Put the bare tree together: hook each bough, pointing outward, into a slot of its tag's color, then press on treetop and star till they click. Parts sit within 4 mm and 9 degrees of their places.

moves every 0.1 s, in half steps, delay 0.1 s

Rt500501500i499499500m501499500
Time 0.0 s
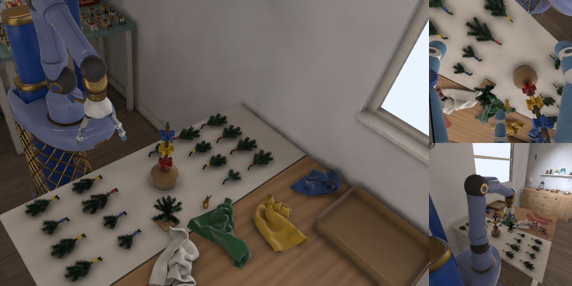C543 R429725488500600499568501574142t500418647i571541647m429541647e376637545

Rt500503500i495497501m505497501
Rt500521506i479488506m521488506
Rt500531507i479488505m521488505
Rt500531505i479488503m521488503
Rt500535499i479488501m521488501
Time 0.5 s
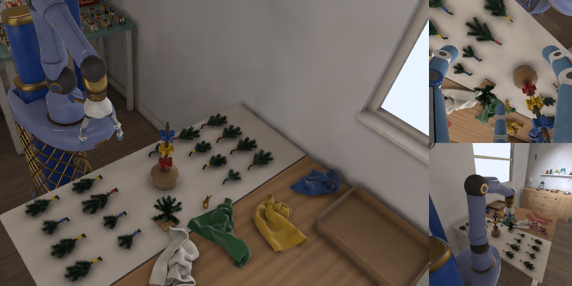C543 R429725488500600499568501574110t500437652i555532651m445532651e376637545

Rt500537493i479488499m521488499
Rt500537487i479488497m521488497
Rt500534482i482489496m518489496
Rt500530478i487492496m513492496
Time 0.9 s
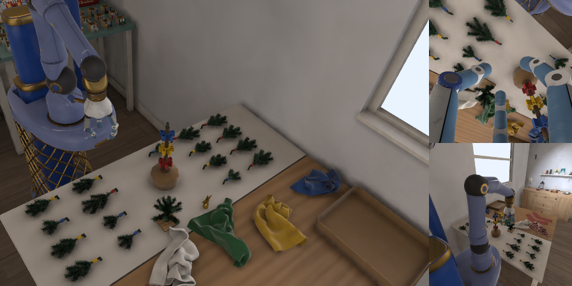C543 R429725488500600499568501574041t500484647i530517651m470517651e376637545

Rt500525477
Rt500520479i496498498m504498498
Rt500516481
Rt500509483
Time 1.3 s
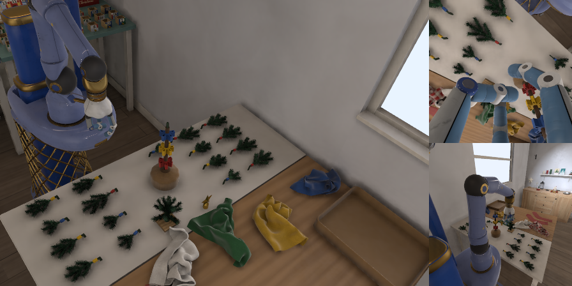C543 R429725488500600499568501574025t500522616i517509647m483510647e376637545

R500512497503500497500t500504490
R499530493506500494500t500500495
R497558486511502489500t500499496
R496586482518502482500t500499496
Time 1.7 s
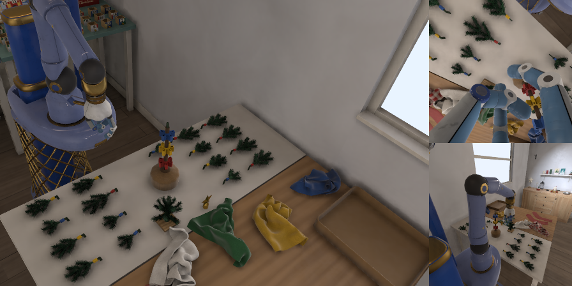C543 R429729487503600502568496574028t500528603i517509647m483509647e381638544

R494604477521502479500t500500497
R493612473523502477500
R493614473523504477500
R493618470523504475500
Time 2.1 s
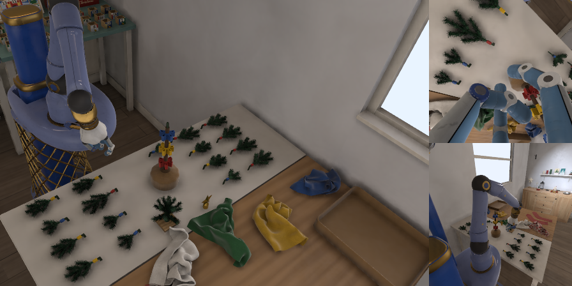C543 R428748483515597517567478571028t500527599i517509647m483509647e399641537

R493614473523502475500t500500501
R493608476521502476500e547582377
R496590482517502480500t500500502
R497564486511502486500
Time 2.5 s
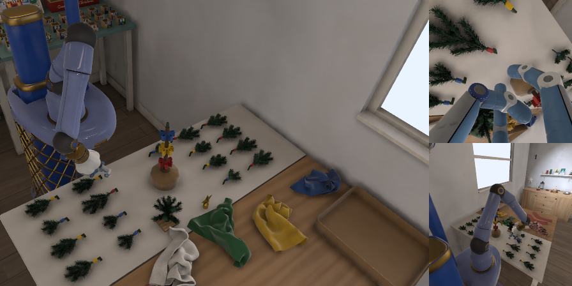C543 R427772478531589533562455564028t500528600i517509647m483509647e415656512

R499536493506502492500t500501502
hold
R500502500
hold
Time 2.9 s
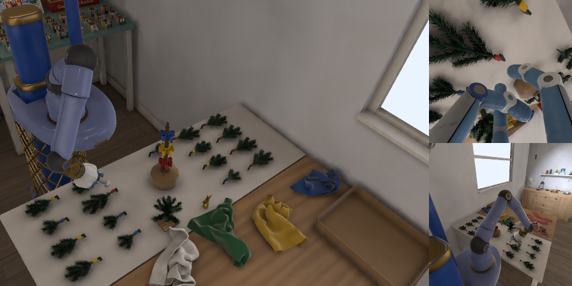C543 R427781476537585538559447561029t500528602i517509647m483509647e416664502

hold
R506508503
R514522509
R518536513500498500500
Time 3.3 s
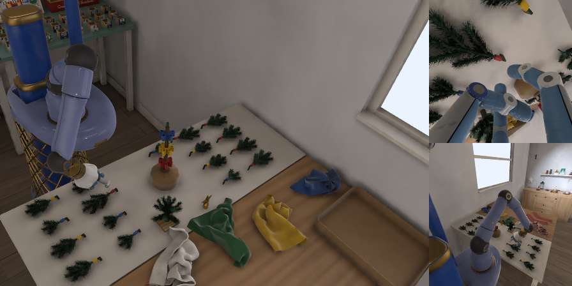C543 R429784477537585538559447561029t500529602i517509647m483509647e417665501

R523544514500496500500
R523546514
R521546513500498500500e523530489
R514544509e521532487
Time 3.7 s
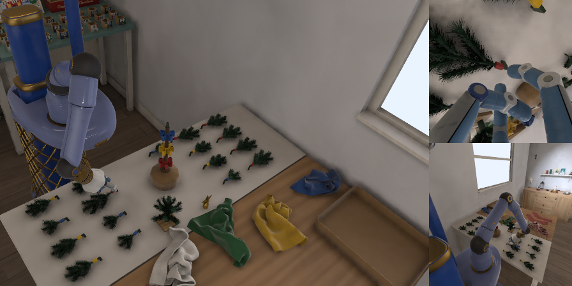C543 R433792480536585539558447562029t500529602i517509647m483509647e420670499

R506540503
R500528500
hold
hold
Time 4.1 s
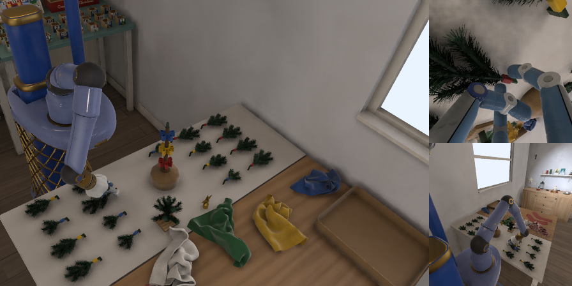C543 R434799480536585539558447562029t500529602i517509647m483509647e423676495

R500500500
Ri498499500m502499500
Ri491495500m509495500
Ri491495500m509495500
hold
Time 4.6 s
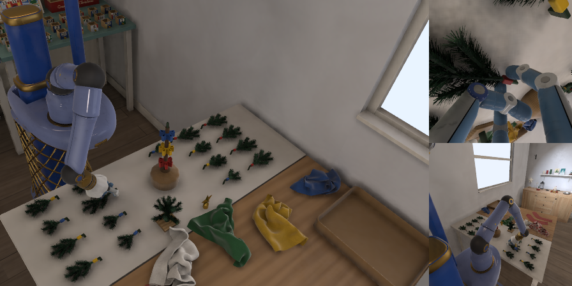C543 R434799480536585539558447562021t500529602i511506647m489506647e423676495

Ri493497499m506497499
Ri490495497m510495497
Ri487494495m513494495
Ri484493492m515493493
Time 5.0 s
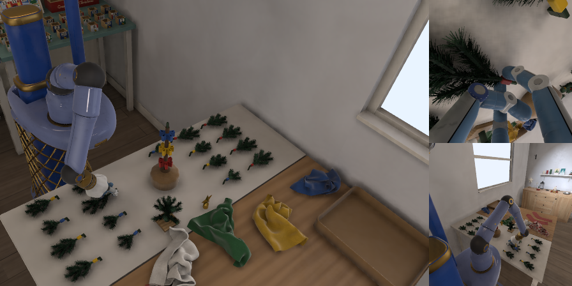C543 R434799480537585539558447562018t500529602i510504649m490504649e423676495

Ri481493490m517493491
Rt500499499i481495490m518494490
hold
hold
hold
